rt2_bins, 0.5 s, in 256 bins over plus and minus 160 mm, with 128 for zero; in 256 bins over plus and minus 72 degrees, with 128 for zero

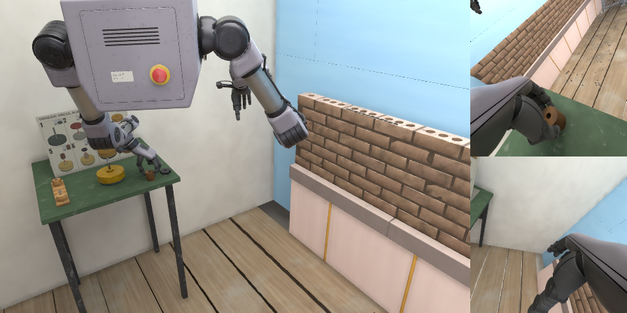R 446 -250 1159, 4 -1 -100, 100 -2 4, 96, tips 15 -12 123, 26 105 124, 5 106 125, -16 106 122, -40 102 103. L 466 160 886, 0 0 -100, 1 100 0, 33, tips 15 -21 124, 22 -69 126, 5 -69 126, -11 -40 66, -27 -38 60. Base. Camera -888 -205 1607, 90 -2 -44, -4 -100 -4

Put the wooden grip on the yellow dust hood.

0 128 128 128 128 128 128 0 128 128 128 128 128 128 128 128 128 128 128 128 128 128 128 128 128 143 128 128 130 215 130 105 122 127 138 125 128 136 124 128 128 123 128 128 125 128 128 128
